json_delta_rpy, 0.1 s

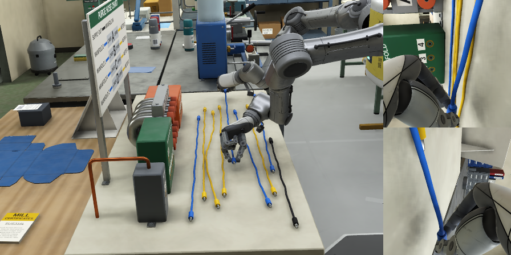R 631 -535 41, 2 -82 -58, 100 0 4, 1, tips 16 38 135, 17 62 135, 7 47 74, -11 43 65. L 636 209 42, 4 82 -57, -100 1 -5, 1, tips 16 -37 134, 17 -61 135, 7 -47 73, -11 -43 65. Base. Camera 702 1628 724, 4 -93 -37, -100 -2 -5

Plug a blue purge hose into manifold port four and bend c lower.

{"right": {"position": {"x": -0.1, "y": 0.2, "z": 0.6}, "grip": 0.00, "middle": {"middle_x": 0.0, "middle_y": 0.0, "middle_z": -0.9}, "ring": {"ring_x": 0.0, "ring_y": 0.1, "ring_z": -0.9}}, "left": {"position": {"x": 0.2, "y": -0.5, "z": 0.8}, "grip": 0.00, "ring": {"ring_x": 0.0, "ring_y": -0.1, "ring_z": -0.9}}}
